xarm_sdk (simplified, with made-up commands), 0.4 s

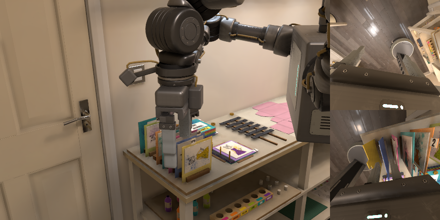R 499 -115 989, 0 0 -100, 77 -64 0, 28. L 384 502 1247, 0 0 -100, 0 -100 0, 110. Base. Camera 258 1029 1521, 25 -90 -35, -97 -25 -4
right.set_servo_cartesian([498.6, -114.7, 988.9, -180.0, 0.1, 50.3])
right.set_gripper_position(214)
left.set_servo_cartesian([383.6, 501.5, 1247.0, 180.0, 0.0, 0.0])
left.set_gripper_position(850)
base.move(0.0, 0.0, 0.0)

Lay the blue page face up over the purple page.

right.set_servo_cartesian([498.3, -114.7, 951.4, -179.9, 0.2, 50.3])
left.set_servo_cartesian([383.6, 501.3, 1247.1, 180.0, 0.0, 0.0])
base.move(-0.3, 0.0, 0.0)
